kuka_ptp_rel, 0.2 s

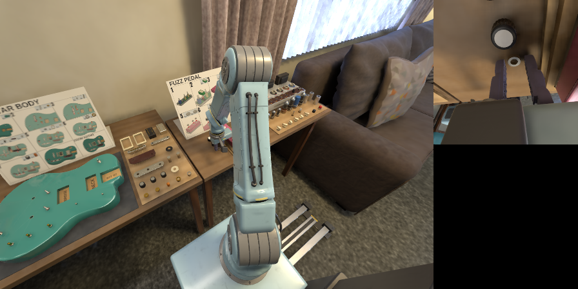R joints 29 36 10 116 -21 33 -18, 482 -161 816, -1 0 -100, 0 -100 0, 24. Torso joints 458. Camera 7 142 1446, 58 -37 -73, -54 -84 0

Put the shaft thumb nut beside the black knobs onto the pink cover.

PTP_REL {A1 0.22, A2 0.17, A3 0.01, A4 -0.25, A5 -0.06, A6 0.11, A7 -0.24}
